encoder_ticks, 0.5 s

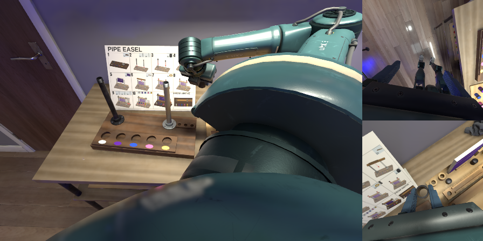R joints 71 101 -83 127 -130 93 -68, 302 -548 221, 8 -61 -79, -99 -14 1, 29. L joints 105 49 -85 118 -74 99 -109, 376 180 336, 0 0 -100, 0 -100 0, 110. Torso joints 496. Base. Head -56 48. Camera 73 -65 582, 37 -55 -74, -83 -56 0
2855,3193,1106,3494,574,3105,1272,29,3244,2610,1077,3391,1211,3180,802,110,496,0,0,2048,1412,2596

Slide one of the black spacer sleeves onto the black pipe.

2901,2900,1199,3371,593,3285,1260,0,3245,2610,1078,3391,1212,3180,802,110,496,0,0,2048,1412,2596
